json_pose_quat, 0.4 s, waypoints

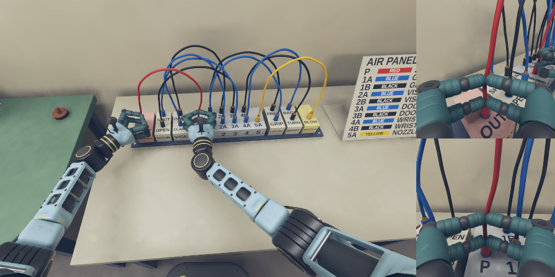R 623 35 105, 99 11 -3, 12 -99 0, 0, tips 19 -7 108, 19 7 108, -19 7 108, -19 -8 108. L 605 224 104, 81 -59 -3, -59 -81 -5, 0, tips 19 7 108, 19 -7 108, -19 -8 108, -19 8 108. Base. Head 0 54. Camera 116 0 645, 59 0 -81, 0 -100 0
{"right": {"position": [0.623, 0.035, 0.105], "rotation": [0.039, -0.716, -0.043, -0.696], "gripper": 0.000, "thumb": [0.019, -0.007, 0.108], "index": [0.019, 0.007, 0.108], "middle": [-0.019, 0.007, 0.108], "ring": [-0.019, -0.008, 0.108]}, "left": {"position": [0.605, 0.224, 0.104], "rotation": [0.196, 0.677, -0.239, 0.668], "gripper": 0.000, "thumb": [0.019, 0.007, 0.108], "index": [0.019, -0.007, 0.108], "middle": [-0.019, -0.008, 0.108], "ring": [-0.019, 0.008, 0.108]}, "base": [0.000, 0.000, 0.000], "head": [0.001, 0.949]}

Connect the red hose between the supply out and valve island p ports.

{"right": {"position": [0.625, 0.034, 0.107], "rotation": [0.038, -0.719, -0.043, -0.692], "gripper": 0.001, "thumb": [0.019, 0.007, 0.095], "index": [0.019, -0.013, 0.088], "middle": [-0.019, -0.012, 0.088], "ring": [-0.019, 0.012, 0.088]}, "left": {"position": [0.607, 0.223, 0.106], "rotation": [0.199, 0.679, -0.237, 0.665], "thumb": [0.019, 0.001, 0.104], "index": [0.019, 0.001, 0.102], "middle": [-0.019, 0.000, 0.102], "ring": [-0.019, 0.000, 0.102]}}
